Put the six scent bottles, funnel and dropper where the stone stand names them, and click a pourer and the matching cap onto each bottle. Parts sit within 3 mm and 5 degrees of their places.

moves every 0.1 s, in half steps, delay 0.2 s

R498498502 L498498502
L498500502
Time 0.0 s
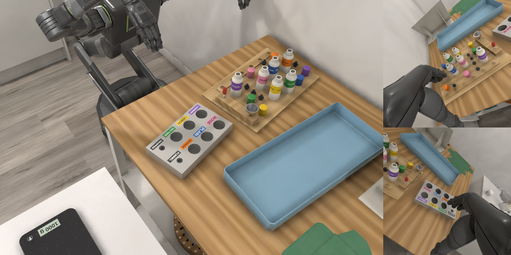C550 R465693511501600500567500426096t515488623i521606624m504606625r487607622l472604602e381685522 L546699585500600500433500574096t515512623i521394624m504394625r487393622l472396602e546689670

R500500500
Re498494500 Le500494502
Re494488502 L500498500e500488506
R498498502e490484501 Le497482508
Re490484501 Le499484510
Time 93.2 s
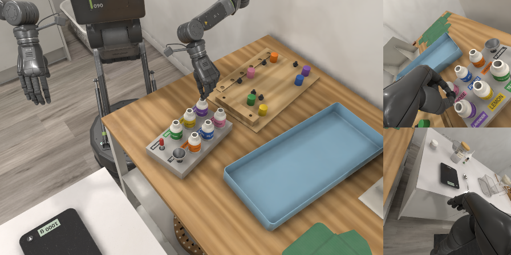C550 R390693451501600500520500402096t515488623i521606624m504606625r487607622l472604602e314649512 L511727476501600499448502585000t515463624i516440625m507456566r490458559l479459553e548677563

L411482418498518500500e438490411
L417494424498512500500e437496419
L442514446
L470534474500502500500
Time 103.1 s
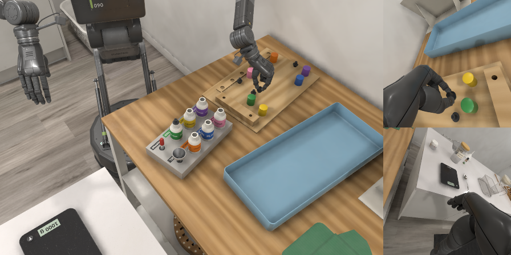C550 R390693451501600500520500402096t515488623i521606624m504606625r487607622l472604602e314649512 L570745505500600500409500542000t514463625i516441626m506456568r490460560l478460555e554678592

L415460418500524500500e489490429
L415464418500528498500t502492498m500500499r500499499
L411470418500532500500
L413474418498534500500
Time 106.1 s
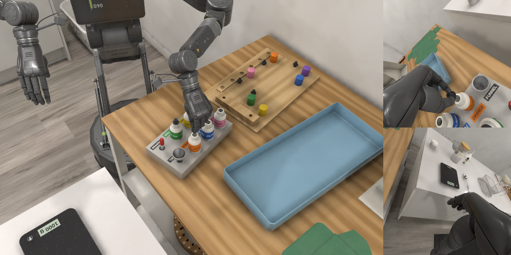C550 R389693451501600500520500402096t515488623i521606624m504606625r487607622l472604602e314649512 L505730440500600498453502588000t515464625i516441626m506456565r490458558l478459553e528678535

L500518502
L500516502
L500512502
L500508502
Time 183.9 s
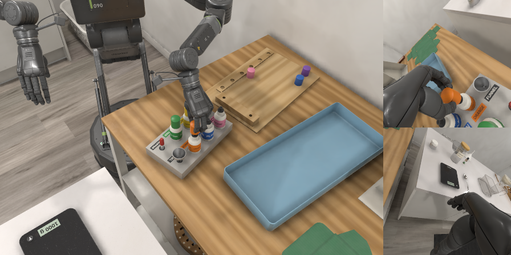C550 R389693451501600500520500402096t515488623i521606624m504606625r487607622l472604602e314649512 L505727440500600500453500588026t515475624i523434625m506433625r490458556l478458551e527676535

L500506502
L500514500502500500500
L500520500
L500518500
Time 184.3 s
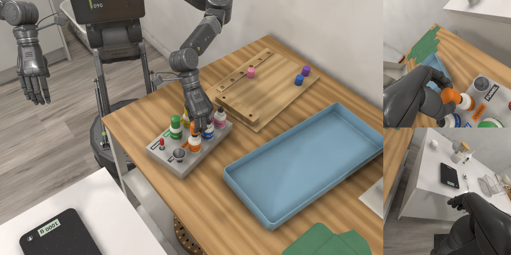C550 R389693451501600500520500402096t515488623i521606624m504606625r487607622l472604602e314649512 L505728440500600500453500588026t514474624i523434625m506433626r490457556l478458551e527676535

L500516502
L500516504
L500520504
L500524502
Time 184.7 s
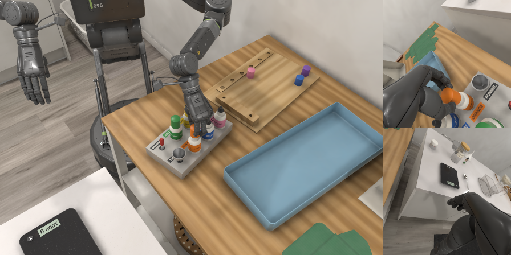C550 R389693451501600500520500402096t515488623i521606624m504606625r487607622l472604602e314649512 L505732440500600501453499588026t514474624i523434625m506433626r490457556l478458551e526678534

L500518502
hold
Lt502492498m500505498
hold
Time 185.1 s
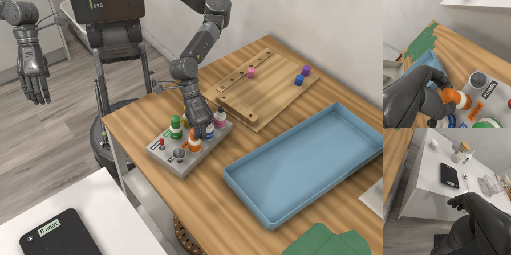C550 R389693451501600500520500402096t515488623i521606624m504606625r487607622l472604602e314649512 L505736440500600501453499588026t514474624i523434625m506433626r490457556l478458551e526680534

hold
L502506502t502480495i499509498m500509497r500500501l500501501
L502516502t503466487i498516495m499516494
L500526502t505456479i497521492m499521490
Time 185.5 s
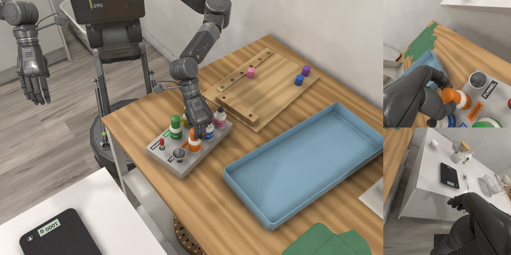C550 R389693451501600500520500402096t515488623i521606624m504606625r487607622l472604602e314649512 L505736440500600501453499588026t515475624i523434625m506433625r490457556l478458551e526680534

L500536502l501500500
L502540502t505457479i497521492m499522490r500499499
L504544504t506457479i497522491l500499499
hold
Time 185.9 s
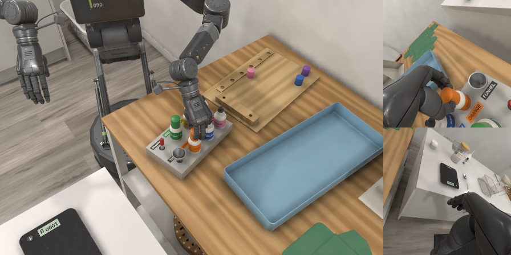C550 R389692451501600500520500402096t515488623i521606624m504606625r487607622l472604602e314649512 L504737440500600499453501588023t514473624i523436625m506434624r490458557l478459552e526681534

hold
hold
L504522504e500500500
L504506504t504466487i499516495m500516494e502492500
L504498504t501488497i500506498m500506498
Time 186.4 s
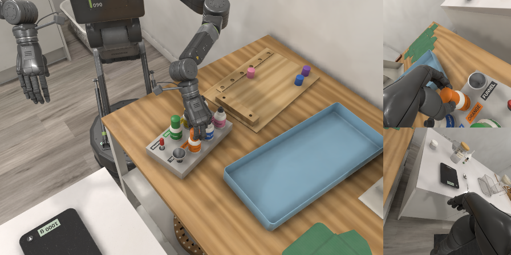C550 R389692451501600500520500402096t515488623i521606624m504606625r487607622l472604602e314649512 L504738440500600499453501588022t514473624i522437624m505435624r490457556l478458551e526682534

L504496504t500501500i499500500m500499500
L502494504i499499500
L500490504t500498500i499500500m500501500
L500470504t500498500i500500499m500500499
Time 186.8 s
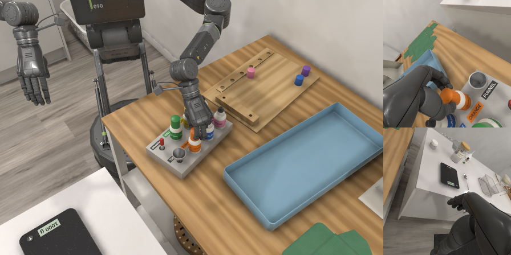C550 R389693450501600500520500402096t515488623i521606624m504606625r487607622l472604602e314649512 L505737440500600501453499588026t514476624i523436625m505434624r490457556l478458551e526680534

L506446506t500502499i500497500m500497500
L528436524t500509499i500488500m500489500r500500503l500501501
L557444548t501509499i501487501m501487501r500502506l501502505
L581470568500496500500t501506500i501493501m501492501r500501504l501502504e563484569
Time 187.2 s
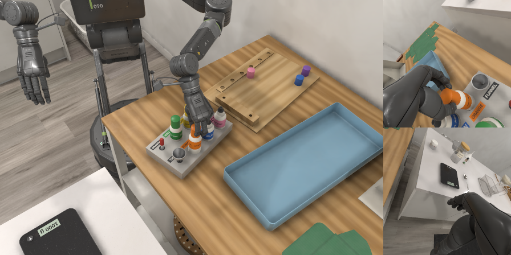C550 R389693451501600500520500402096t515488623i521606624m504606625r487607622l472604602e314649512 L506731440500600500453500588030t514478624i522433625m505431624r490457556l478458551e527678534

L591494576500494500500t501500500m501499500r500502505l501501506e565492579
L593510579500490500500t500498501m501503500r500502503e559500580
L593518579500488500500r500502503l500501504e553506580
L591516576500488500500r500500502l500500502e546504581
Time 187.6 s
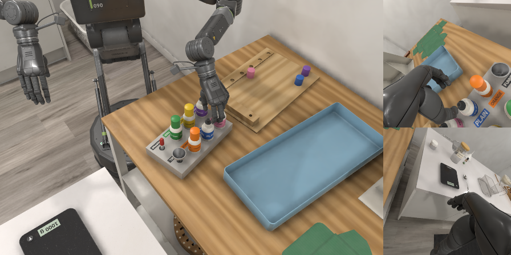C550 R390692451501600500520500402096t515488623i521606624m504606625r487607622l472604602e314648512 L521726453500600500451500587046t515484624i523423626m506422625r490459562l479460557e538675546

L593516577502486500500r500500502
L593512577502484500500
L593514577500482500500
L593514579500482500500
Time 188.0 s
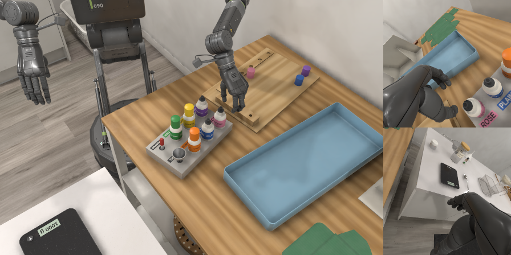C550 R390693451501600500520500402096t515488623i521606624m504606625r487607622l472604602e314649512 L539730467500600500443500582044t515483625i523424626m507424625r490460565l478461559e547676562

L591514578500482500500
L591514576500482500500
L591514576500480500500
L591514576500480500500
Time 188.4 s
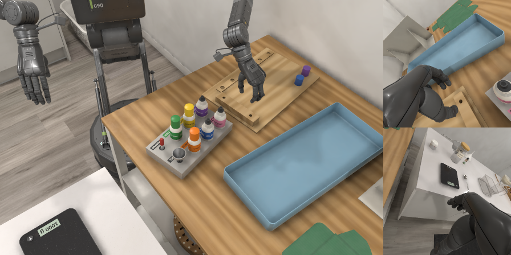C550 R390693451501600500520500402096t515488623i521606624m504606625r487607622l472604602e314649512 L557733482500600500434500575044t515483625i523424626m507424625r490460566l478461559e552677577

L591514578500480500500
L591514578500482500500
L591514576500482500500
L591514576500484498500
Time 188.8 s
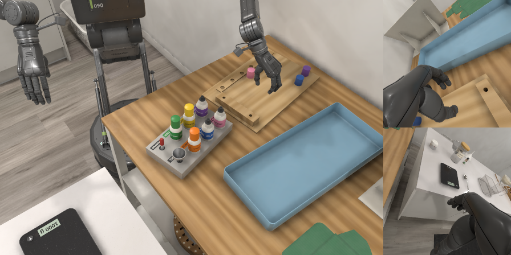C550 R390693451501600500520500402096t515488623i521606624m504606625r487607622l472604602e314649512 L575736497499600500424500566044t515483625i523424626m507424625r490460566l478461559e554677590

L591514576500484498500
L591514576500484500500
L591516576500486500500
L591518576500488498500
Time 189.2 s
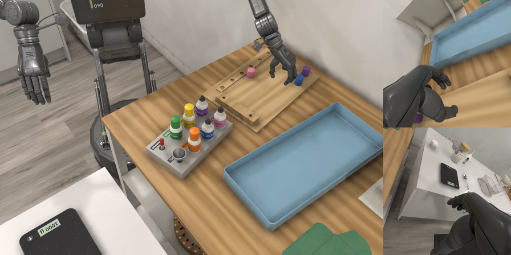C550 R390693451501600500520500402096t515488623i521606624m504606625r487607622l472604602e314649512 L593739511500600500418500557044t515483625i523424626m507424625r490460566l478461559e554676601

L589520576500492498500
L587524574500494500500
L581528570500496500500
L559532548
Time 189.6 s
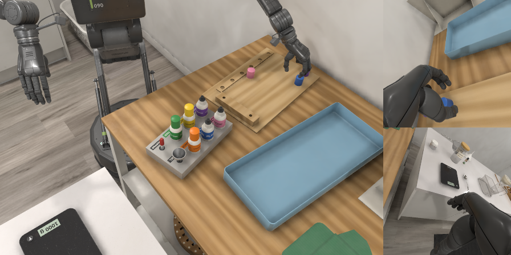C550 R390693451501600500520500402096t515488623i521606624m504606625r487607622l472604602e314649512 L611743526500600500414500551044t515483625i523424626m507424625r490460566l478461559e554675606

L534532528500498498500
L511522511
hold
hold
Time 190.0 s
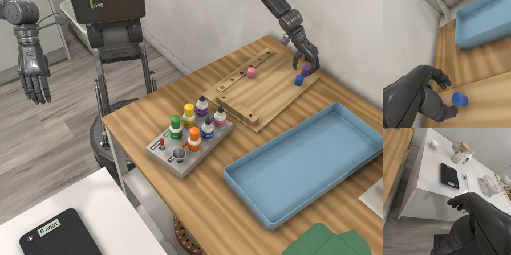C550 R390693451501600500520500402096t515488623i521606624m504606625r487607622l472604602e314649512 L621750535500600500413500549044t515483625i523424626m507424625r490460566l478461559e554676606

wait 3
L496498498
L494498496
hold
hold
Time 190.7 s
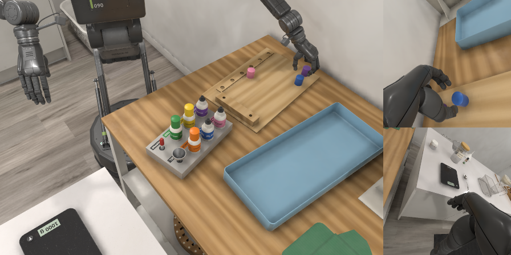C550 R390693451501600500520500402096t515488623i521606624m504606625r487607622l472604602e314649512 L621750535500600500413500549044t515483625i523424626m507424625r490460566l478461559e554676606

hold
L498518502
L498538502
L498550502
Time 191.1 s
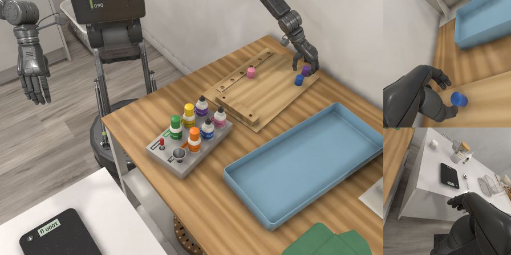C550 R390693451501600500520500402096t515488623i521606624m504606625r487607622l472604602e314649512 L621751534500600500413500549044t515483625i523424626m507424625r490460566l478461559e554676605

L500542502t500497500i500504500m500502501
L498530502t500491500i500509500m500508501
L498516502t500487500i500513500m500512500
L498504500t500488500i500513500m500513500
